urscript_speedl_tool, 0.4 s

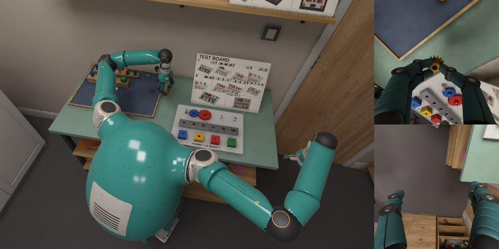R 471 811 376, 0 100 0, 3 0 100, 126, tips 0 -75 146, 12 74 147, -12 74 147. L -72 906 917, 0 100 -1, 73 0 68, 11, tips 0 13 145, 12 -15 146, -12 -14 146. Base. Camera 1824, 4 80 60, 100 -5 0

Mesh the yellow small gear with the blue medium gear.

speedl(in_tool([0.000, 0.000, 0.000, 0.00, 0.00, 0.00]), a=5) # right
rq_move(0) # right
set_thumb([0.000, 0.000, 0.000]) # right
set_index([0.000, 0.000, 0.000]) # right
set_middle([0.000, 0.000, 0.000]) # right
speedl(in_tool([-0.256, 0.078, 0.027, 0.00, -0.02, -0.05]), a=5) # left
rq_move(255) # left
set_thumb([0.000, 0.000, 0.000]) # left
set_index([0.000, 0.000, 0.000]) # left
set_middle([0.000, 0.000, 0.000]) # left
set_base([0.000, 0.000, 0.000])
